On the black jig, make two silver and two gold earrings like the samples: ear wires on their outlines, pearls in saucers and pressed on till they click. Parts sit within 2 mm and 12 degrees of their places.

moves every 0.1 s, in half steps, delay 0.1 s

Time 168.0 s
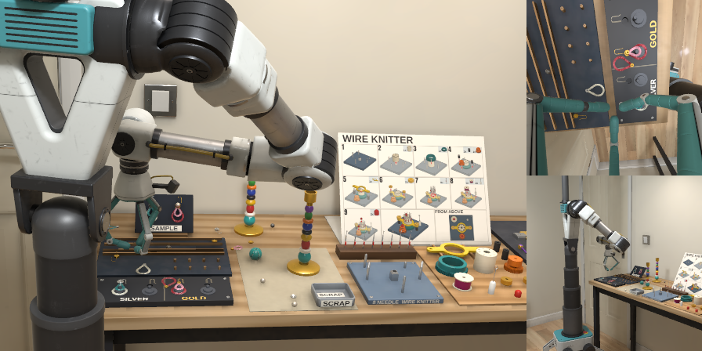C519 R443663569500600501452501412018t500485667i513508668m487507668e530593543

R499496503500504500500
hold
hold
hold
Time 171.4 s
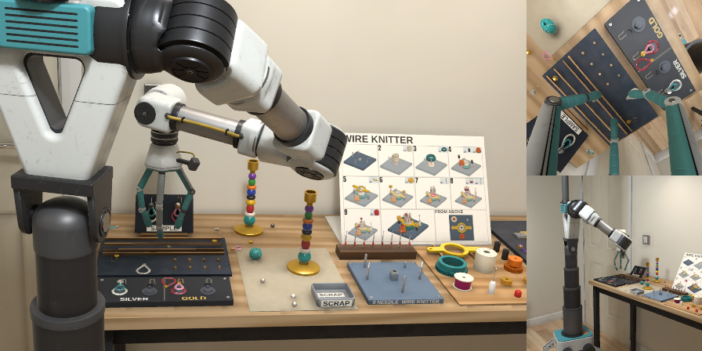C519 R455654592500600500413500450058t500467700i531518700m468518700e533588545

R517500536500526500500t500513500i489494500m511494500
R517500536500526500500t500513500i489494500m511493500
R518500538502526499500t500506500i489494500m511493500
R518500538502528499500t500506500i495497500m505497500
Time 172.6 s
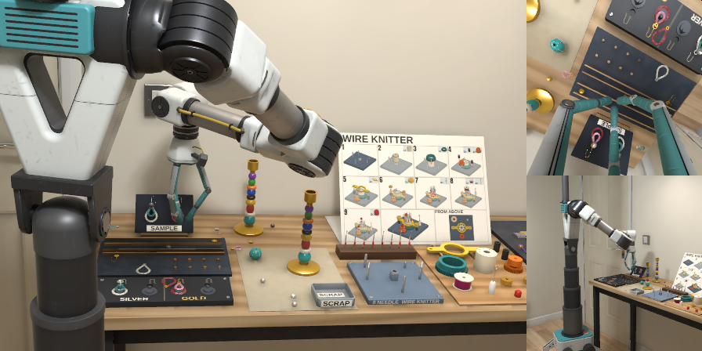C519 R464656610500600499400500492010t500488699i510506699m490506699e531588547

R518504538502528499500
R517504536500528500500
R517506536500526500500
R517506536500526500500
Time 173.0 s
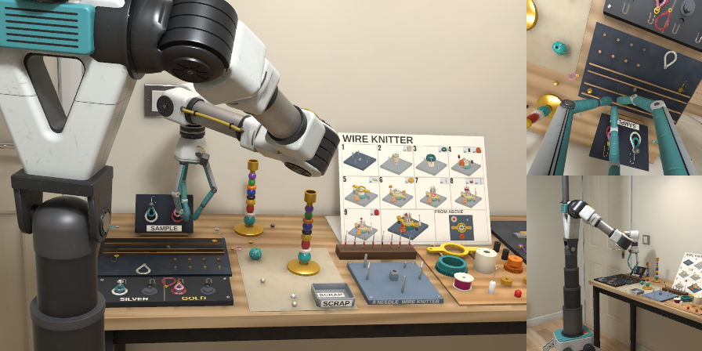C519 R468657617500600500400500507011t500488699i510506699m490506699e529588549

R518506538502526499500
R520506537502526499500
R520506537502526499500
R517508536500526500500
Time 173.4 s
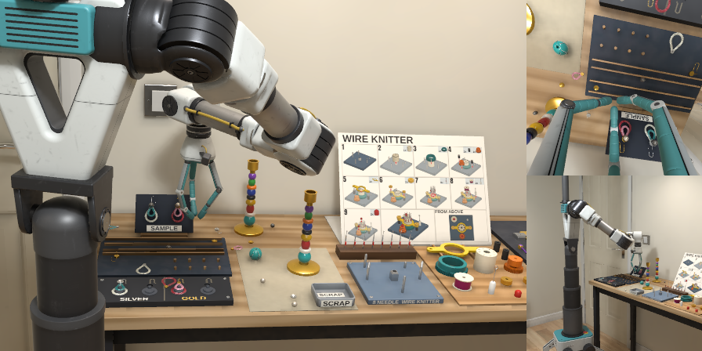C519 R471658623500600500402500521011t500488699i510506699m490506699e527588550

R517508536500526500500
R517508536500528500500
R517508536502528499500
R517508536502526499500
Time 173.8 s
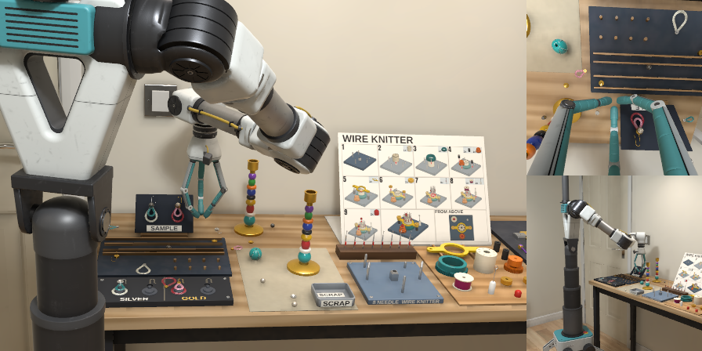C519 R474660629500600499406500535011t500488699i510506699m490506699e525588552

R517508536502526499500
R519508535500526500500
R519508535500526500500
R517506536500526500500
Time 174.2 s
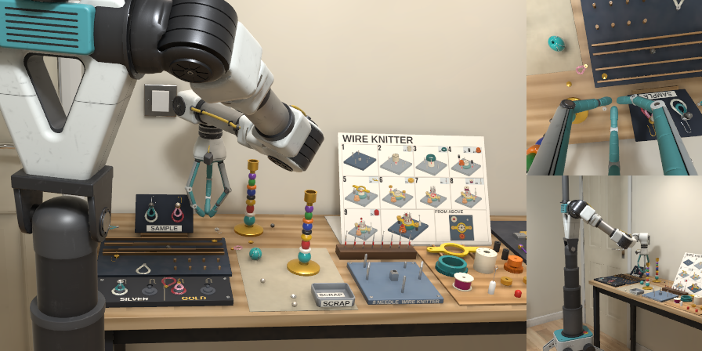C519 R477662635500600500412500548011t500488699i510506699m490506699e522588554

R517506536502526499500
R517508536502526499500
R518514534502526499500
R517520532500524500500
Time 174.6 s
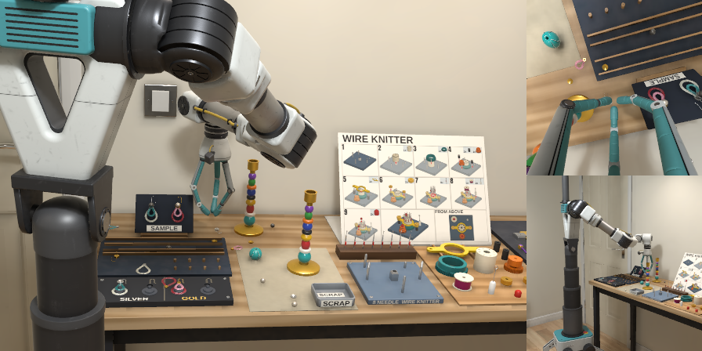C519 R480663641500600500420500560011t500488699i510506699m490506699e519587557

R513528525500520500500
R508532516
R504526507
hold
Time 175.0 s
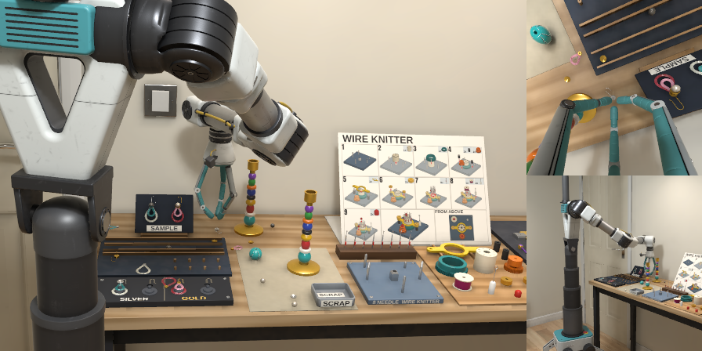C519 R482668645500600499426500568011t500488699i510506699m490506699e515587559

R497504499502502499500
hold
hold
hold
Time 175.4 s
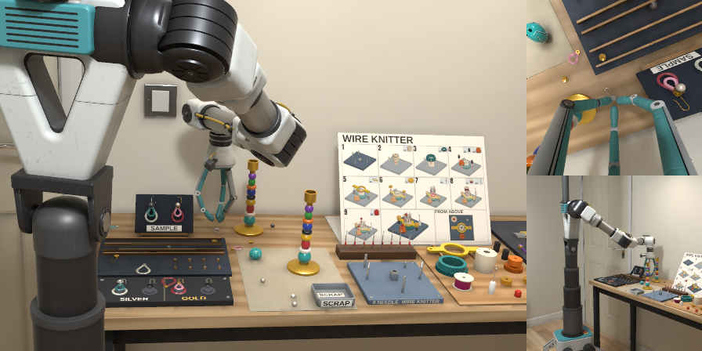C519 R482669645500600500427500568011t500488699i510506699m490506699e514587559

R499498498
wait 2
R501506497
R502516496
R500524496
R498524497
